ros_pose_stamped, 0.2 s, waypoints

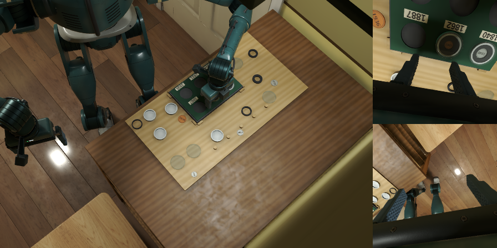R 509 -219 1095, 0 0 -100, 0 -100 0, 110. L 395 341 870, 1 1 -100, -43 90 0, 57. Base. Camera 981 52 2141, -38 12 -92, 27 96 1
right_pose: {position: {x: 0.5091, y: -0.2191, z: 1.0948}, orientation: {x: 1.000, y: 0.000, z: 0.001, w: 0.000}}
right_gripper: {position: 0.1100}
left_pose: {position: {x: 0.3950, y: 0.3406, z: 0.8696}, orientation: {x: -0.219, y: 0.976, z: 0.003, w: 0.004}}
left_gripper: {position: 0.0567}
base: {forward: 0.0000, left: 0.0000, turn_left: 0.000}

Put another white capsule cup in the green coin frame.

right_pose: {position: {x: 0.5096, y: -0.2189, z: 1.0946}, orientation: {x: 1.000, y: 0.000, z: 0.000, w: 0.000}}
left_pose: {position: {x: 0.4503, y: 0.3281, z: 0.8696}, orientation: {x: -0.219, y: 0.976, z: 0.003, w: 0.003}}
base: {forward: 0.0001, left: 0.0000, turn_left: 0.000}
